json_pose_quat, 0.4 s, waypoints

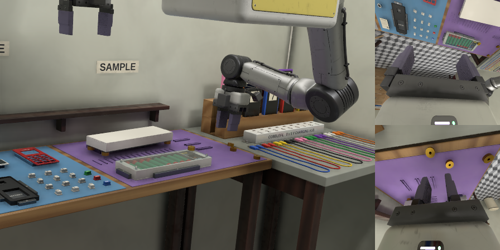R 364 -433 70, 0 10 -99, -100 2 0, 33. L 420 51 332, 0 0 -100, 0 -100 0, 94. Base. Camera -563 778 405, 65 -73 -22, -73 -68 9
{"right": {"position": [0.364, -0.433, 0.070], "rotation": [0.037, -0.698, 0.714, 0.035], "gripper": 0.033}, "left": {"position": [0.420, 0.051, 0.332], "rotation": [0.000, 1.000, 0.000, 0.000], "gripper": 0.094}, "base": [0.000, 0.000, 0.000]}

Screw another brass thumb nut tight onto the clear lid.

{"right": {"position": [0.370, -0.476, 0.060], "rotation": [0.047, -0.678, 0.732, 0.042]}, "left": {"position": [0.420, 0.051, 0.333]}}
